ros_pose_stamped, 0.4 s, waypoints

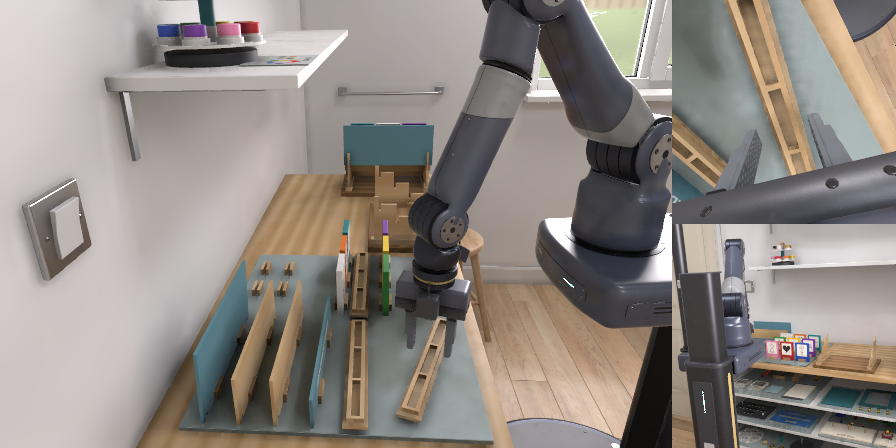R 422 134 57, 1 0 -100, -91 43 -1, 51. Base. Camera 595 812 581, -3 -91 -40, -100 5 -2
pose: {position: {x: 0.4217, y: 0.1339, z: 0.0575}, orientation: {x: -0.536, y: 0.844, z: -0.001, w: 0.003}}
gripper: {position: 0.0507}
base: {forward: 0.0000, left: 0.0000, turn_left: 0.000}

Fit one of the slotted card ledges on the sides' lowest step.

pose: {position: {x: 0.4216, y: 0.1344, z: 0.0237}, orientation: {x: -0.536, y: 0.844, z: 0.003, w: 0.005}}
base: {forward: -0.0001, left: 0.0000, turn_left: 0.000}
